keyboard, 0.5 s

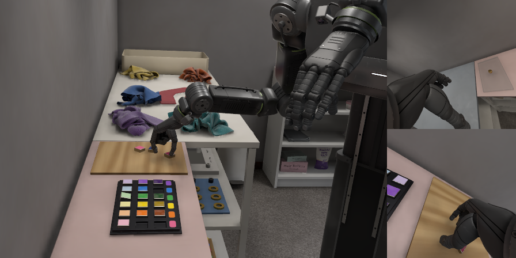R -66 466 1148, 0 100 -1, -94 0 33, 23, tips 13 14 104, 13 64 105, 5 36 62, -8 34 56, -18 33 50. L 179 159 558, 0 100 0, 75 0 66, 81, tips 13 10 103, 18 -89 104, 3 -90 105, -11 -90 102, -24 -88 86. Base. Camera 519, 2 32 95, 100 -5 0

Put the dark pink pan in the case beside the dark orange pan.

R> d11 f3 w48 e19
